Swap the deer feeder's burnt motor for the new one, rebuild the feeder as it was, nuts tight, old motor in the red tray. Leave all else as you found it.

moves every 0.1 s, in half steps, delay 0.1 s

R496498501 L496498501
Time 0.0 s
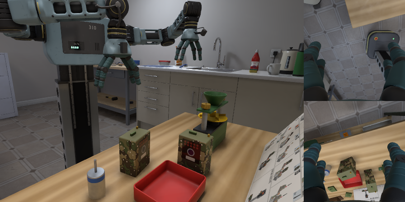C514 R474519395500600500581500558112t519434631i519566631m481566631r481434631e399472381 L547500477500600500419500441112t519566631i519434631m481434631r481566631e524470545

hold
L496498499500506500500
L495498495500516500500
R498500501 L493500491500528500500
L492500488499540498500
L491500484501554498500
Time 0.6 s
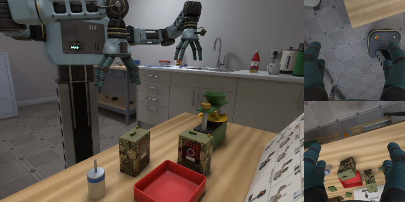C514 R474519395500600500581500558112t519434631i519566631m481566631r481434631e399472381 L547500476500600500414500449112t519566631i519434631m481434631r481566631e524470544

L490500478501568498500
L487502475502582499500
L486502471502594499500
L483504467502606499500
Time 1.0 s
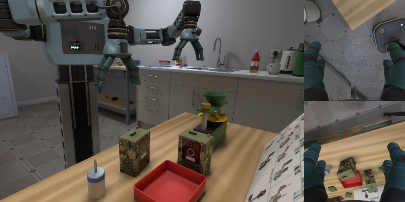C514 R474519395500600500581500558112t519434631i519566631m481566631r481434631e399472381 L546500473501600501402501482112t519566631i519434631m481434631r481566631e525469542

L482504464502616499500
L479504460502626499500
L476504459502636499500
L473506456502644501500
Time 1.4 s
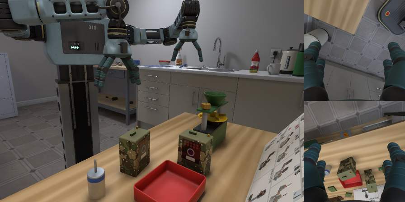C514 R474519395500600500581500558112t519434631i519566631m481566631r481434631e399472381 L543501467502600501410501543112t519566631i519434631m481434631r481566631e527469537

L471506454504650501500
L468508453504656501500
L466508451504662501500
L464510452505666503500e511500459
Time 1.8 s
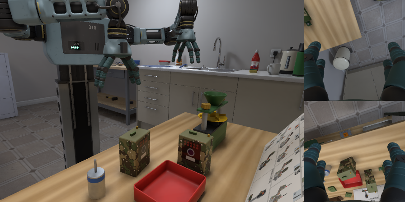C514 R474519395500600500581500558112t519434631i519566631m481566631r481434631e399472381 L539502460503600502468499595112t519566631i519434631m481434631r481566631e530469531

L462510453505668503500e511498457
L462510453503670503500e510498454
L460510453503668503500e508498456
L458512454503668503500e508502454
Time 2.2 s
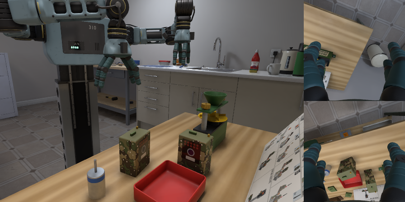C514 R474519395500600500581500558112t519434631i519566631m481566631r481434631e399472381 L534504453503600502554497584112t519566631i519434631m481434631r481566631e531469524

L457512456503664503500
L455512459503660503500
L456510460501656504500
L456510462501648504500
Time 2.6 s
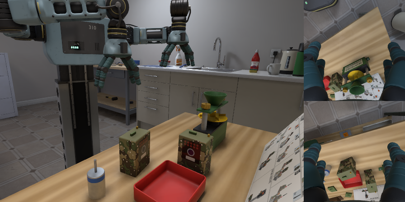C514 R474519395500600500581500558112t519434631i519566631m481566631r481434631e399472381 L528506446502600502599498513112t519566631i519434631m481434631r481566631e532470518

L457510466501642502500
L460510468501632502500
L461508471501622502500
L464506475499612502500
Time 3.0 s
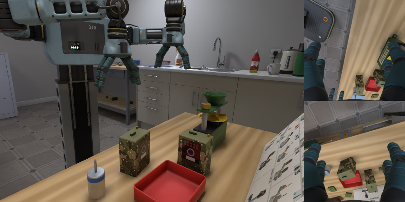C514 R474519395500600500581500558112t519434631i519566631m481566631r481434631e399472381 L522508440501600501581499442112t519566631i519434631m481434631r481566631e533471512

L467506478499600502500
L470506481499588502500
L473506485499576502500
L478504488500562500500
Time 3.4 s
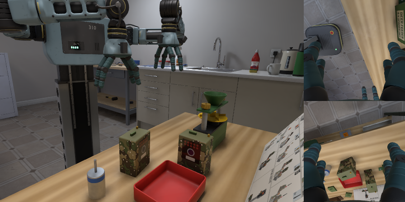C514 R474519395500600500581500558112t519434631i519566631m481566631r481434631e399472381 L517509437500600500540500408112t519566631i519434631m481434631r481566631e532472509

L481502491500548500500
L486500494500534500500
L491500496
hold
